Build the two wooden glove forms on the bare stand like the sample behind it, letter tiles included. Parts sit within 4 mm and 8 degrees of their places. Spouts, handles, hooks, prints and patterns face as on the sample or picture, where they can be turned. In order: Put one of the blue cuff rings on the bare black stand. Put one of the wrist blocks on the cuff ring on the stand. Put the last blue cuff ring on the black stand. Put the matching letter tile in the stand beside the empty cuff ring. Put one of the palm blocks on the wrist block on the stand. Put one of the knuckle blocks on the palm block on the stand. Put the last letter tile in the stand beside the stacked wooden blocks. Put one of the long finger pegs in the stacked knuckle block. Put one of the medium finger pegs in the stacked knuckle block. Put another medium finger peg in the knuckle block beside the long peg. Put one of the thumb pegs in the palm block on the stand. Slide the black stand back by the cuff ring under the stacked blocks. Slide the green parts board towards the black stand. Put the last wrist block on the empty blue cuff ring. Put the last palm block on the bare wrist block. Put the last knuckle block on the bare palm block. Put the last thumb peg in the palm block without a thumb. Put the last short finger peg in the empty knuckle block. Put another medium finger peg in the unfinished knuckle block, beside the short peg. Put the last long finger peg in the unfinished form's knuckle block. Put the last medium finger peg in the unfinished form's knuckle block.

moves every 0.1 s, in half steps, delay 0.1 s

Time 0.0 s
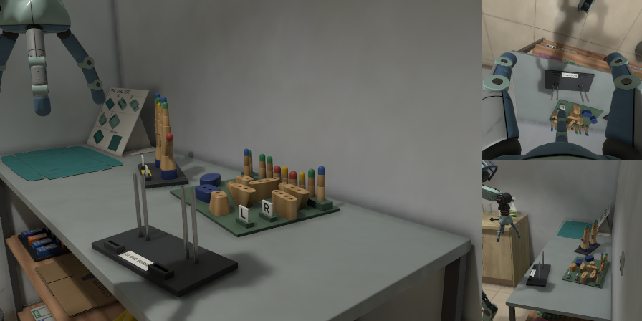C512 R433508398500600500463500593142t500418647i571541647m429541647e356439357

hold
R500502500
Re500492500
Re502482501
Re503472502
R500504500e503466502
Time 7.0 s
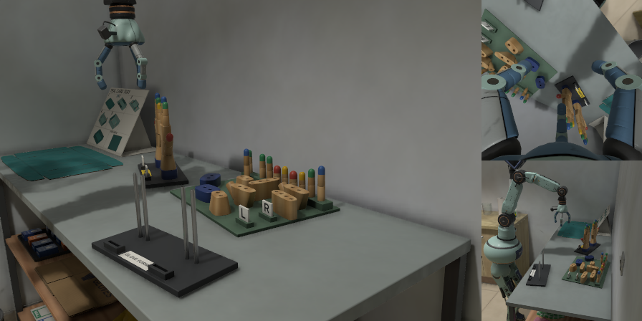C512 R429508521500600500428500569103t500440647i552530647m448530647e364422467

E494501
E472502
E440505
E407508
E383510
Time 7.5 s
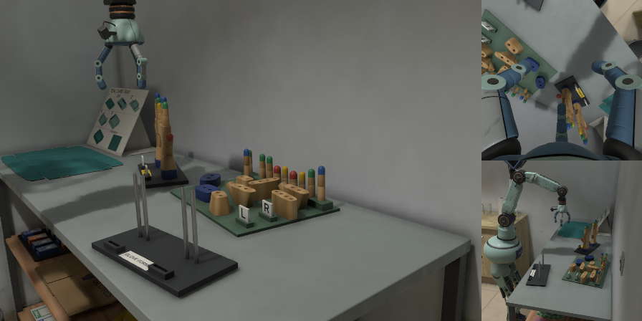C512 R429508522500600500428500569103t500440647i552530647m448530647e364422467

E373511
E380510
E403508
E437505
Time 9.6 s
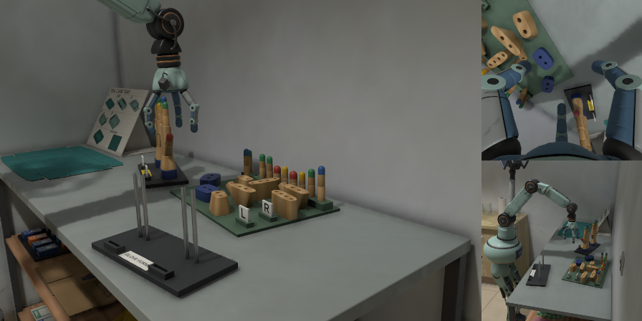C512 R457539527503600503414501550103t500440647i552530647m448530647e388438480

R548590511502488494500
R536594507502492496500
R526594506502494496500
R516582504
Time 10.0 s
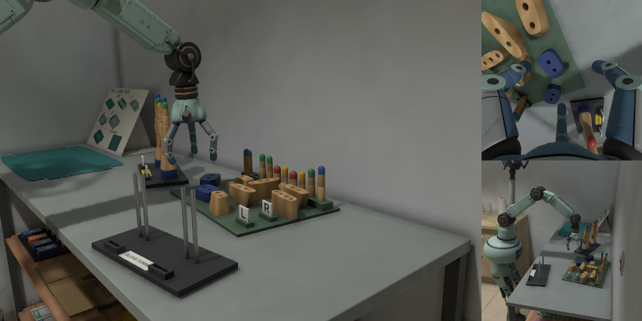C512 R466559529505600504410503543103t500440647i552530647m448530647e399451486

R506564502500498498500
R502542500
R500524500
R500510500
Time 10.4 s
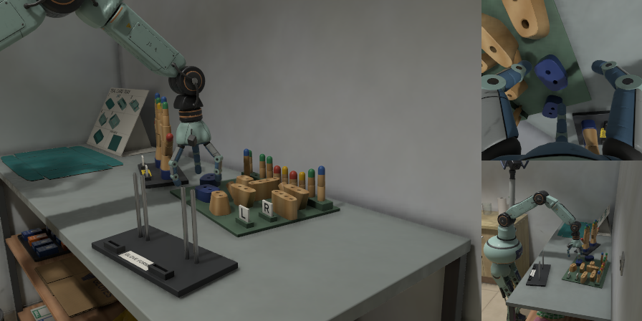C512 R468571530506600504409504542103t500440647i552530647m448530647e404458489

hold
hold
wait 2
R500512500
R500526498
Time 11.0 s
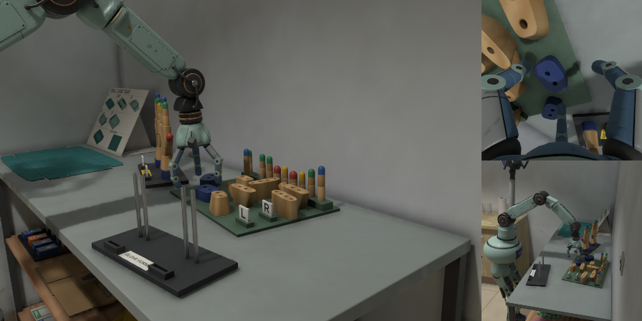C512 R468572530506600504409504542103t500440647i552530647m448530647e404459489

R502536500
R502538500
R500530500
R500518500
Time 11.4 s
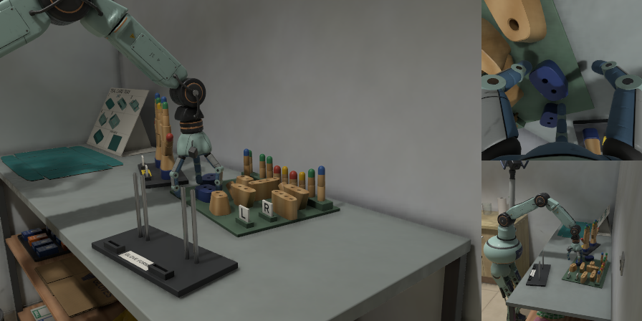C512 R468578530506600504409504542103t500440647i552530647m448530647e406463490

R500508500
hold
hold
Rt500510500i491495500m509495500
Rt500503500i496498500m504498500
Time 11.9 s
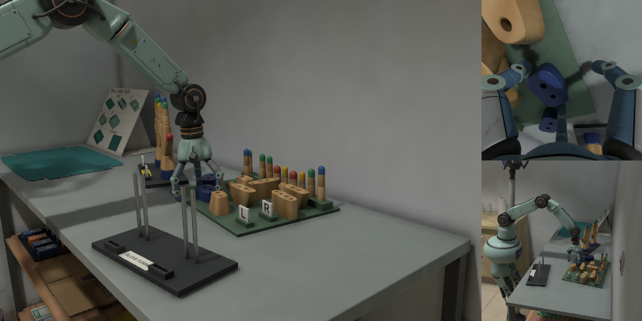C512 R468582530506600504409504542103t500440647i552530647m448530647e407464491

Rt500502500
Rt500500499i496498500m504498500
Rt500501500
Rt500502500
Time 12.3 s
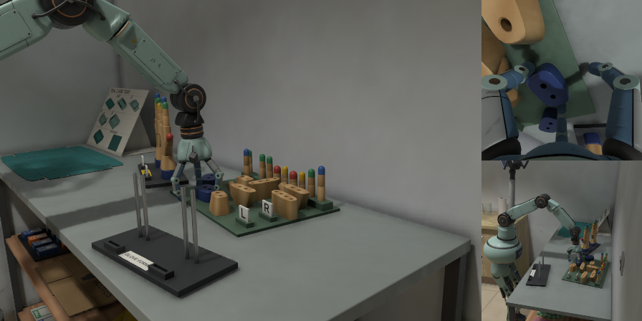C512 R468582530506600504409504542091t500445647i546527647m454527647e407464491

Rt500503500m499500500
Rt500502500i498498500m502498500
Rt500505500i493496499m507495499
Rt500508499i489493498m513492498
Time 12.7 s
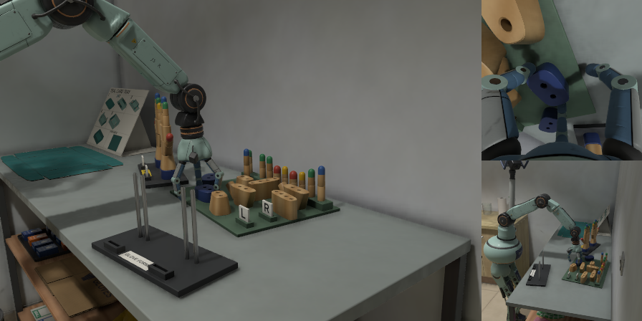C512 R468582530506600504409504542087t500446647i543525647m455526647e407464491

Rt500509499i490494498
Rt500512499i491495498m512490498
Rt500509500i497499500m507490499
Rt500507500i502501501m504490500
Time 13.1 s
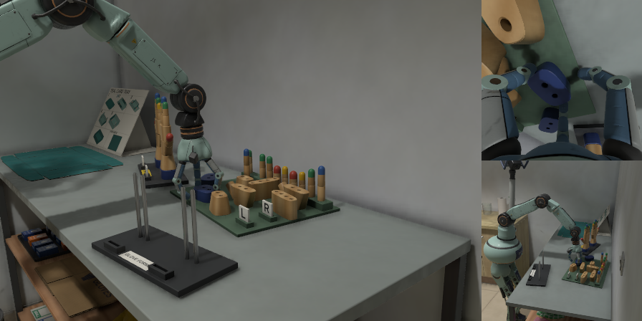C512 R468582530506600504409504542075t500448646i531518645m460528646e407464491

Rt500505500i505503501m502491500
R500492500t500504500i506503501m501493500
R500476500t500503500i505503501m502494500
R502460492502508502500i504502501m502495500
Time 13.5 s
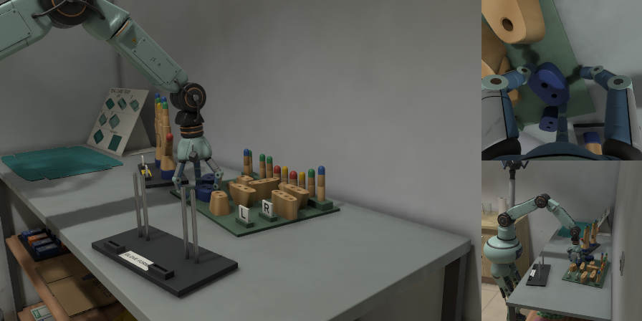C512 R468580530506600504409504542080t500448647i536521646m457527647e407464491

R502452478502520502500t500503500m502496500
R503450468500528502500t500504500i501500500m504495500
R503456464500534504500t500505500i498499500m506493499
R505462462500536504500t500507500i496498499m508492499
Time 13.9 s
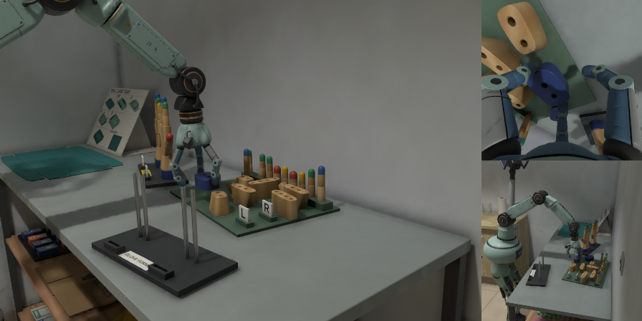C512 R469570525505600504417502556082t500447647i538522647m457527647e404458487

R505462462500538504500
R505464460500538502500m506492499
R505466460500538502500t500505499i501501500m505493499
R505470462500536502500t500504499i502501500m503494499
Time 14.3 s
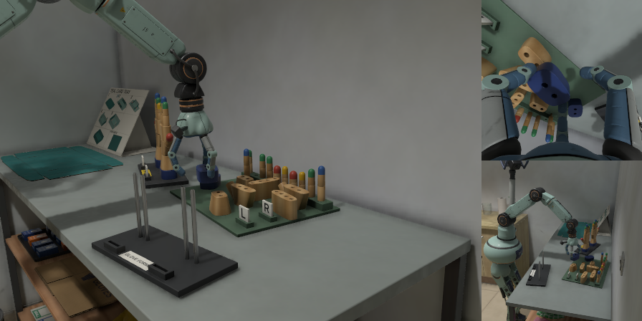C512 R470562516504600503436500577079t500448647i535520646m457527647e403452481

R505470460500536504500t500503500i503502501m503495500
R503470460500536504500i503502501m502495500
R503472460498538502500t500503500m502496500
R505472462498538502500t500504500m504495500
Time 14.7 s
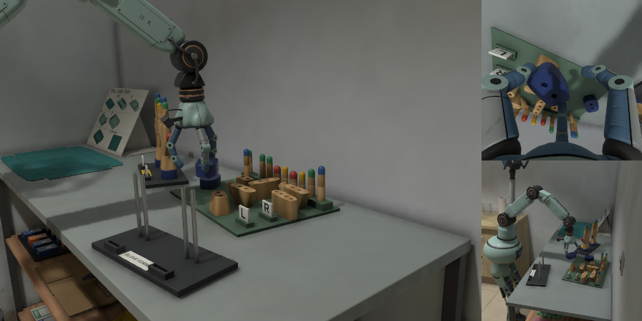C512 R471556507503600503460498592082t500447647i538522647m456526647e401447476

R505472462500538502500t500507499i497498499m508493499
R505474462500536502500t500508500i495497499m509492499
R505476460498536502500
R505478460498536502500t500506500i499499500m506492499
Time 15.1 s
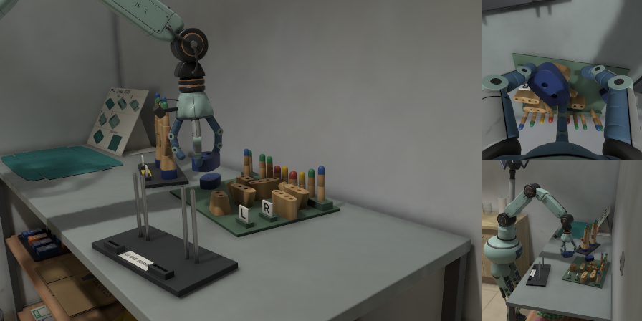C512 R472550499502600502488498599079t500448647i535520646m458527647e400444472

R505478462498536502500t500505499i502501500m504493499
R503478460498538502500t500504500m503494500
R503480460498538502500t500503500i504502501
R505482462498536502500m502495500
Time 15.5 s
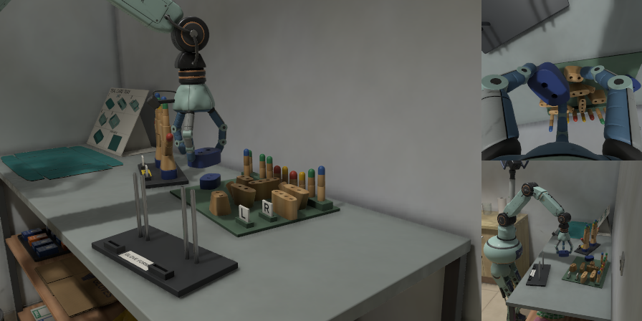C512 R473545490501600500517500599080t500448647i536521646m457527647e399442468

R505482462498536500500t500503500
R505484462498536500500t500505499i499500499m505494499
R505486462498536502500t500507499i497498499m507493499
R505488460498538502500i496498499m508492499
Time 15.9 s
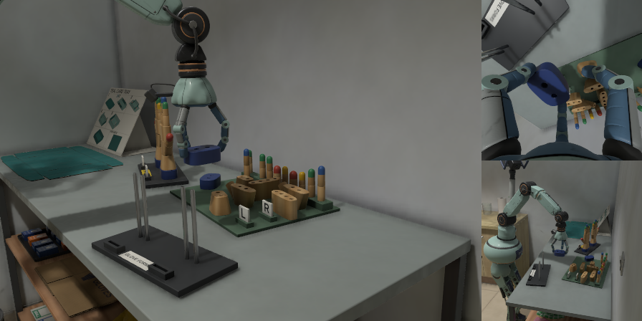C512 R474542481500600499543501590082t500447647i537522646m457526647e398440464

R505488462498538500500t500506500i498499500m507493499
R505490462498536500500t500505500i501500500m505493499
R503492462498536500500t500504500i502501500m504494499
R503492460498536500500t500504500i503502500m503495500
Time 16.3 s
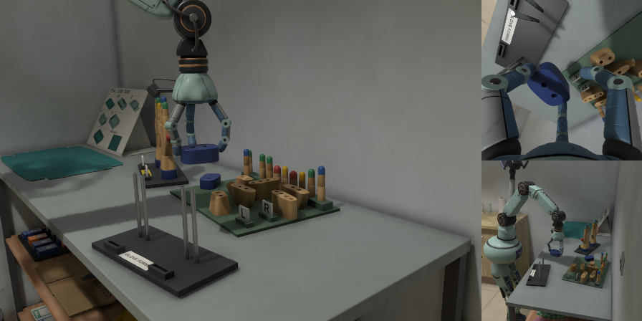C512 R475540473499600498567502574080t500447646i536520646m457526647e398439461

R503494462498536500500t500503500i503502500m502496500
R505496460498538500500
R505498462498536500500t500504500m503495500
R505498460498536500500t500506500i498499500m506493499
